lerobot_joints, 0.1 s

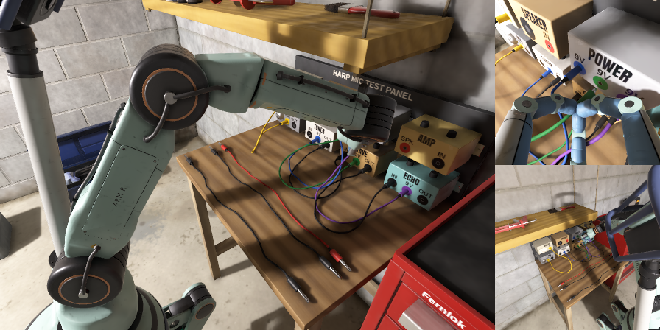R joints 20 16 85 66 56 24, 657 -27 147, 59 55 -59, 37 -83 -41, 2, tips 0 -8 133, 6 4 129, -9 7 133. Torso joints 8. Base. Camera 96 -428 535, 40 70 -60, 84 -53 -6
{"j1.pos": 19.9, "j2.pos": 15.8, "j3.pos": 84.8, "j4.pos": 66.4, "j5.pos": 56.3, "j6.pos": 23.8, "grip.pos": 1, "thumb_x.pos": 0.0, "thumb_y.pos": -8.1, "thumb_z.pos": 132.9, "index_x.pos": 6.0, "index_y.pos": 4.3, "index_z.pos": 129.2, "middle_x.pos": -8.6, "middle_y.pos": 7.1, "middle_z.pos": 133.0, "t1.pos": 7.8, "forward.pos": 0.0, "left.pos": 0.0, "turn_left.pos": 0.0}

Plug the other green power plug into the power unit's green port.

{"j1.pos": 20.0, "j2.pos": 17.7, "j3.pos": 81.8, "j4.pos": 66.0, "j5.pos": 58.0, "j6.pos": 24.2, "grip.pos": 0, "thumb_x.pos": 0.0, "thumb_y.pos": -2.1, "thumb_z.pos": 128.7, "index_x.pos": 4.6, "index_y.pos": 2.5, "index_z.pos": 128.2, "middle_x.pos": -2.0, "middle_y.pos": 1.2, "middle_z.pos": 127.2, "t1.pos": 7.8, "forward.pos": 0.0, "left.pos": 0.0, "turn_left.pos": 0.0}
